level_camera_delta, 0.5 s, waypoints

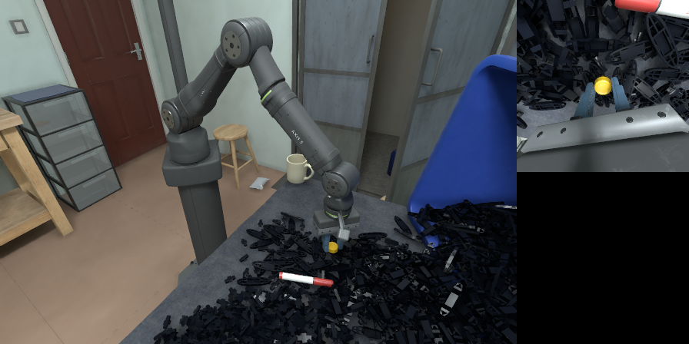R 176 597 546, 0 100 0, -98 0 -17, 31. Camera 1348, -3 53 85, 100 6 0

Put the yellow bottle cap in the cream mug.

R499471502500500500497
